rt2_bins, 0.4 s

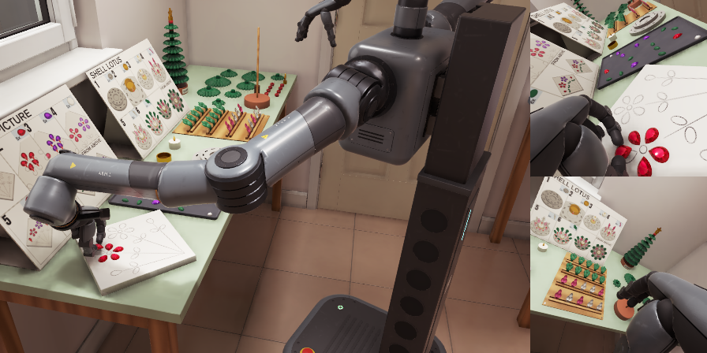R 419 -299 1096, 0 1 -100, 100 0 0, 96, tips 17 -13 122, 29 106 123, 6 107 125, -18 107 121. L 490 543 792, -5 -6 -100, -65 76 -1, 4, tips 17 -31 107, 25 -59 109, 6 -45 65, -13 -42 58. Camera -252 1021 1455, 46 -73 -50, -83 -55 3

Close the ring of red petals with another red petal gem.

0 128 128 128 128 128 128 0 128 128 128 128 128 128 128 128 128 128 128 128 128 127 119 128 128 132 255 128 128 128 128 128 128 128 128 128 128 128 128
